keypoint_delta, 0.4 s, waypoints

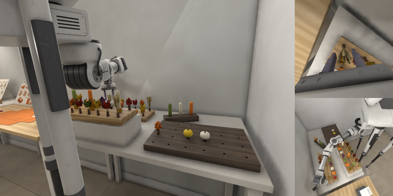R -329 269 1196, 0 100 -1, 93 0 37, 48. Base. Camera 382, -1 23 97, 100 5 0

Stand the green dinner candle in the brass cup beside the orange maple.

R507451496
